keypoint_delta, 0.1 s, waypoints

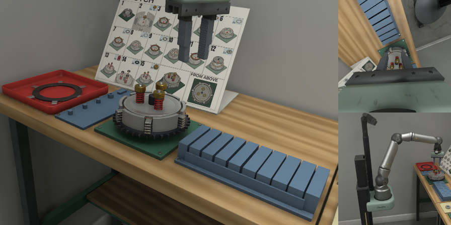R 57 161 602, 0 100 0, -80 0 -59, 36. Camera 372, 3 43 90, 100 -7 0

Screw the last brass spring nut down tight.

done
